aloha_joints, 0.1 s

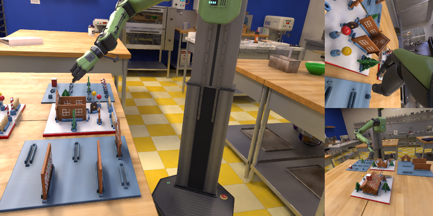R joints -32 65 101 -39 33, 377 -550 118, 5 -60 -80, 100 9 -1, 11, tips 15 29 124, 15 66 126, 6 44 74, -10 40 66. Torso joints 921. Base. Camera 1398 145 471, -90 -25 -36, -30 95 8
[-0.561, 1.129, 1.764, -0.688, 0.579, 0.12, 0.015, 0.029, 0.124, 0.015, 0.066, 0.126, 0.006, 0.044, 0.074, -0.010, 0.040, 0.066, 0.921, 0.000, 0.000, 0.000]

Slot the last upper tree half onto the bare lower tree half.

[-0.593, 1.144, 1.804, -0.830, 0.727, 0.11, 0.015, 0.029, 0.124, 0.015, 0.066, 0.125, 0.006, 0.044, 0.074, -0.010, 0.040, 0.066, 0.921, 0.000, 0.000, 0.000]
